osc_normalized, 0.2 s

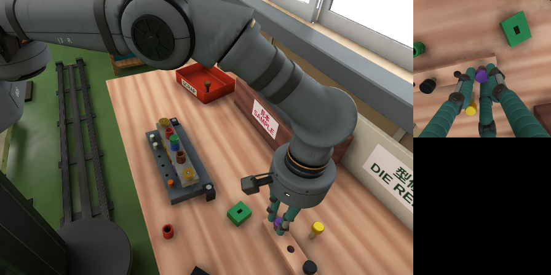R 591 -391 62, 1 0 -100, -50 87 -1, 23. Base. Camera 336 -571 580, 28 65 -70, 92 -39 1

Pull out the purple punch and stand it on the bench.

[0.001, 0.003, 0.001, 0.000, -0.003, 0.001, 0.34, 0.000, 0.000, 0.000]
